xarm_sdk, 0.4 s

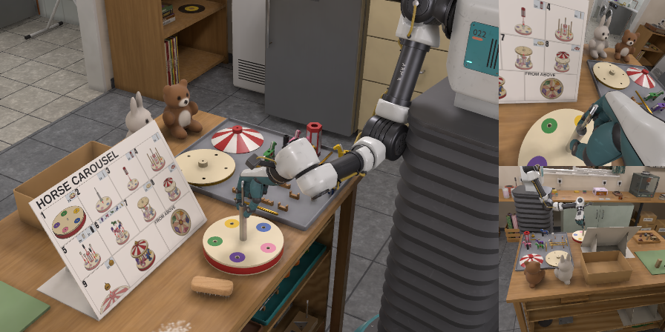R 477 -354 925, 32 -11 -94, -34 -94 0, 10, tips 15 29 124, 16 64 126, 7 45 63, -11 43 57, -22 41 51. Base. Camera 1430 497 1860, -64 -56 -54, -66 75 0
arm.set_servo_cartesian([477.1, -354.5, 925.1, -179.9, -20.0, -19.8])
arm.set_gripper_position(88)
arm.move_thumb(15.4, 29.4, 123.6)
arm.move_index(15.5, 64.2, 125.5)
arm.move_middle(6.8, 44.6, 62.9)
arm.move_ring(-10.5, 43.1, 56.5)
arm.move_little(-22.2, 41.3, 51.2)
base.move(0.0, 0.0, 0.0)

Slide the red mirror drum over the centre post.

arm.set_servo_cartesian([475.5, -354.4, 930.5, -179.8, -19.9, -19.8])
arm.set_gripper_position(118)
arm.move_thumb(15.4, 26.5, 124.6)
arm.move_index(14.7, 68.1, 125.0)
arm.move_middle(6.8, 41.5, 71.7)
arm.move_ring(-10.4, 40.7, 64.6)
arm.move_little(-21.3, 40.5, 56.5)
base.move(0.2, 0.0, 0.0)
